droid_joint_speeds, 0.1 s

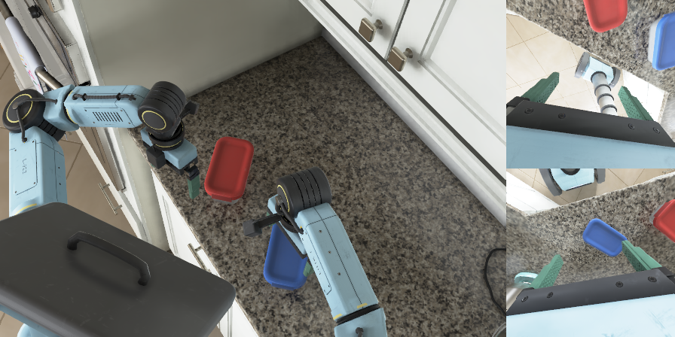R joints 108 1 -87 78 -73 96 -102, 416 69 248, 0 0 -100, 0 100 0, 110. L joints 73 77 -48 126 107 -109 66, 308 335 217, -4 -10 -99, 25 -97 9, 110. Torso joints 332. Camera 104 -214 1198, 31 42 -85, 84 -54 4

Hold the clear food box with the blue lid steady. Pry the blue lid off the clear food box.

[-0.02, 0.00, -0.01, 0.03, -0.02, -0.02, 0.02, 0.00, 0.14, -0.15, -0.07, 0.19, -0.10, -0.03, 0.24, 0.00, 0.014]
